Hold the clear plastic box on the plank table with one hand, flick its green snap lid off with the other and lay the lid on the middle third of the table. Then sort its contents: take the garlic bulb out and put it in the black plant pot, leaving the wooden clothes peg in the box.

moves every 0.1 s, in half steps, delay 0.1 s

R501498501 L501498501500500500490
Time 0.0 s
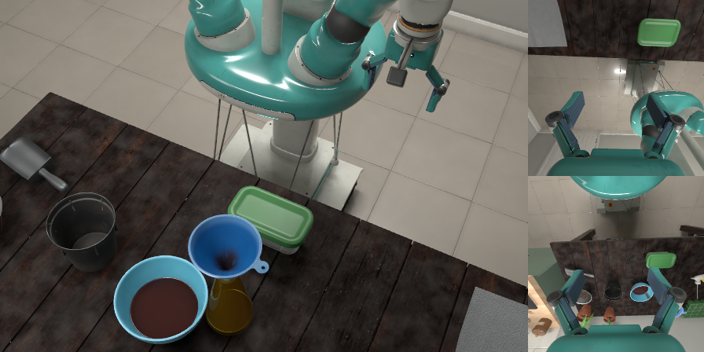C552 R472662492500600500589500455096e458639553 L562671426500600500411500545096e567651487

R502506496500504497500 L497506503500498506500
R504520486502510493500 L490522506499492511481
R507542472505522488500 L480544510499486523500
R512562460507532481500 L468568515498480534500
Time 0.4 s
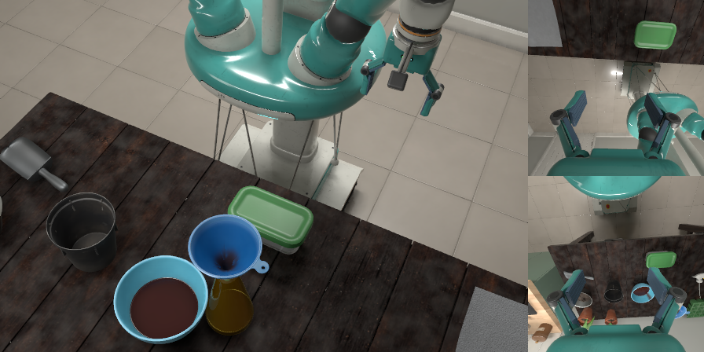C552 R473667489505600501585496448096e457640552 L559677427491600499409492540080e571648493

R514578450509538474500 L460584522498472542488
R516588443509544471500 L455594524497468548500
R516592440509546471500 L455598524497468551486
R518592439509546471500 L453600523497470551500
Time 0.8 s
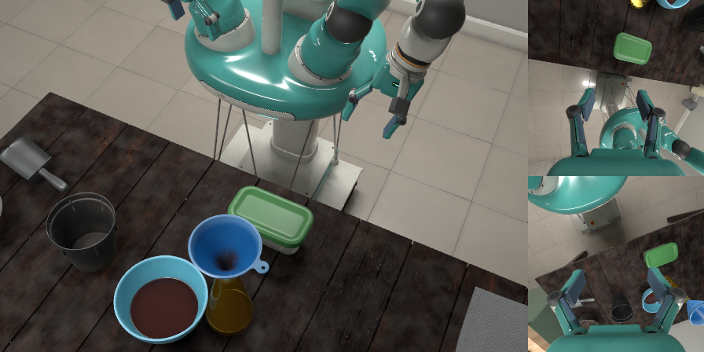C552 R476683479523597504567487427096e454642547 L551694431464593494409466523066e579643504

R518592439509546471500 L455598521497470551486
R515592439509546471500 L455598521497468551500
R515590439509546471500 L456598523497468551486
R516588440509546471500 L458596522497468548500
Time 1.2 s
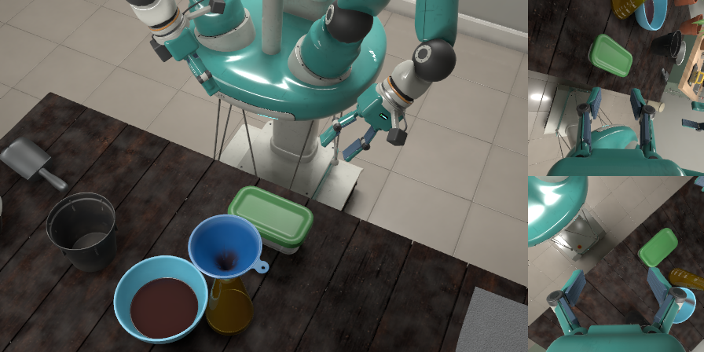C552 R479704465544590500535482408096e450648539 L541716436435574481424435505047e583642512

R516588440507546472500 L461594519499470547491
R515590439507546472500 L462590520497472545500
R515590436507546469500 L469578517498474540500
R515590436507548469500 L480556510498480528500
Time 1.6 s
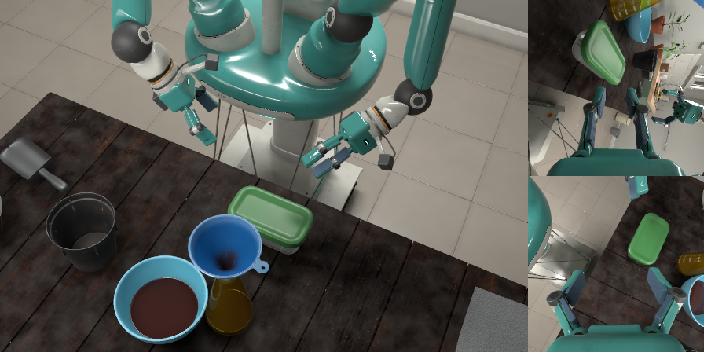C552 R482723452560579488499486401096e446655530 L533736440420548465451413492034e586647503

R514590437507546472500 L487532506498488515500
R513586440509544474500 L496512504498494507500
R511574450506538476500
R508552464504528483500
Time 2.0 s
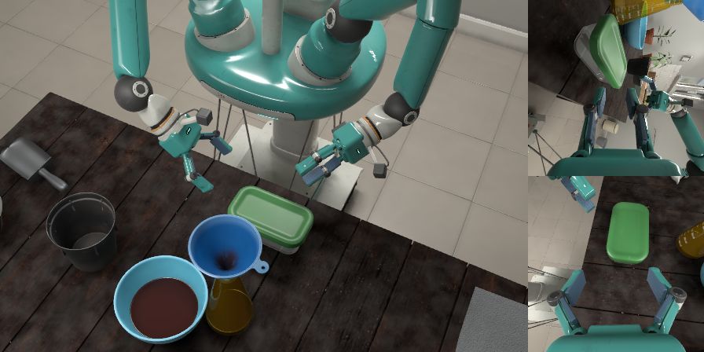C552 R485743439569567472465496406096e443666520 L530742441418539458462408489034e588653493

R505528479502516490500 L499496501
R503510492499508496500
hold
hold
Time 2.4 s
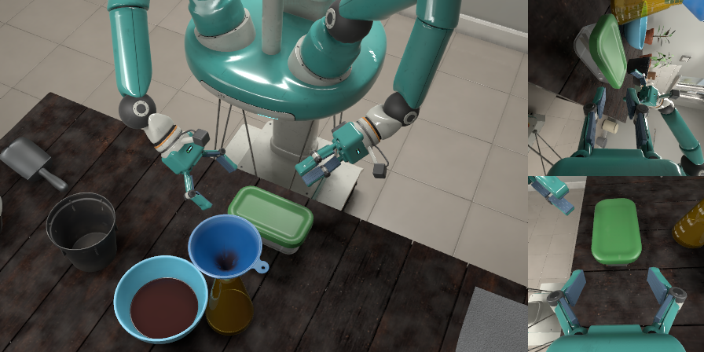C552 R486749435569563465455500411096e442672516 L530742441418539458461408489034e588653493

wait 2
R501496499
R503494500 L501496501
L501494501
R501494501
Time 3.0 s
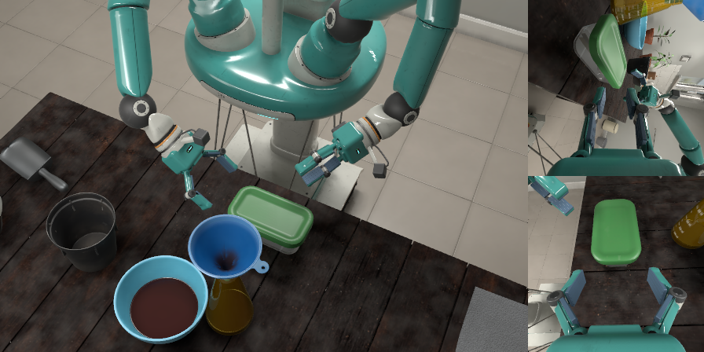C552 R486748435569563465455500411096e442672516 L530742441418539458461408489034e588653493

hold
hold
R504508499500500497500 L496506498500498503500
R507520496499500496500 L490516495500494508500
